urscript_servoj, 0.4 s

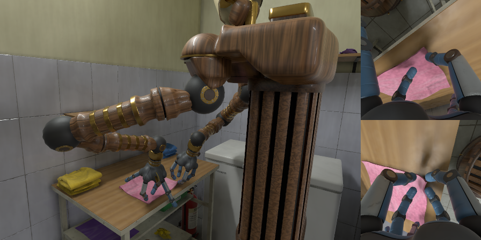R joints 53 66 -131 141 20 -90 -36, 426 -129 39, 40 0 -92, -65 71 -28, 36, tips 0 -28 179, 28 0 179, 0 28 178, -28 0 179. L joints 45 76 -126 135 41 -77 22, 439 110 36, 21 -4 -98, -16 98 -7, 36, tips 0 28 179, 143 0 161, 0 -28 179, -146 0 158. Torso joints 384. Base. Camera -239 828 592, 56 -81 -17, -82 -58 3
servoj([0.9219, 1.1523, -2.2876, 2.4637, 0.3553, -1.5762, -0.6209]) # right
rq_move(208) # right
set_thumb([0.000, -0.028, 0.179]) # right
set_index([0.028, 0.000, 0.179]) # right
set_middle([0.000, 0.028, 0.178]) # right
set_ring([-0.028, 0.000, 0.179]) # right
servoj([0.7768, 1.3307, -2.1933, 2.3637, 0.7204, -1.3454, 0.3890]) # left
rq_move(208) # left
set_thumb([0.000, 0.028, 0.179]) # left
set_index([0.143, 0.000, 0.161]) # left
set_middle([0.000, -0.028, 0.179]) # left
set_ring([-0.146, 0.000, 0.158]) # left
set_torso([0.384])
set_base([0.000, 0.000, 0.0000])

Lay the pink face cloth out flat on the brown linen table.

servoj([0.9266, 1.1948, -2.2002, 2.5238, 0.4450, -1.6154, -0.6365]) # right
rq_move(209) # right
servoj([0.7885, 1.3801, -2.1190, 2.4199, 0.8024, -1.3778, 0.3823]) # left
rq_move(207) # left
set_index([0.147, 0.000, 0.156]) # left
set_middle([0.000, -0.029, 0.179]) # left
set_ring([-0.145, 0.000, 0.158]) # left
set_base([0.000, 0.000, 0.0003])
